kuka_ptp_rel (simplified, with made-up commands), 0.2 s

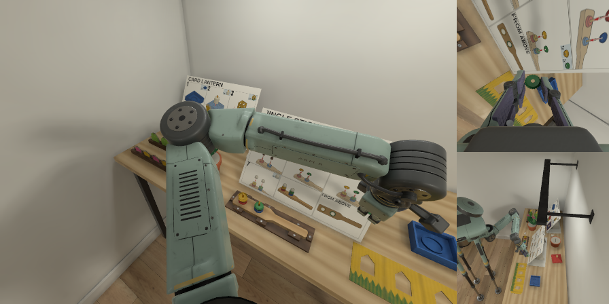R joints -19 109 73 131 -87 -76 -153, 509 -362 152, 32 -41 -85, 47 -71 52, 29. Torso joints 603. Base. Camera 242 1 545, 78 0 -62, 0 -100 0

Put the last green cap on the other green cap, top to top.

PTP_REL {A1 -6.33, A2 -0.40, A3 -3.48, A4 2.32, A5 -5.54, A6 -3.17, A7 7.13}
GRIP(19.8)
